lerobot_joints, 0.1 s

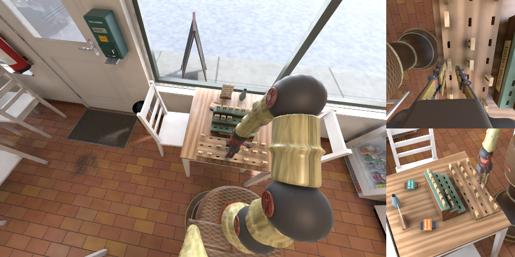R joints -3 13 44 110 0 12 -86, 422 24 839, -1 0 -100, 100 0 -1, 26. Torso joints 282. Base. Camera 43 204 1757, 50 9 -86, 18 -98 0
{"j1.pos": -3.4, "j2.pos": 13.5, "j3.pos": 44.5, "j4.pos": 110.0, "j5.pos": -0.2, "j6.pos": 12.4, "j7.pos": -86.5, "grip.pos": 20, "t1.pos": 281.5, "forward.pos": 0.0, "left.pos": 0.0, "turn_left.pos": 0.0}

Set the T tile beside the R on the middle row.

{"j1.pos": -3.4, "j2.pos": 14.1, "j3.pos": 45.0, "j4.pos": 109.8, "j5.pos": -0.2, "j6.pos": 11.5, "j7.pos": -86.6, "grip.pos": 20, "t1.pos": 281.6, "forward.pos": -0.1, "left.pos": 0.0, "turn_left.pos": 0.0}
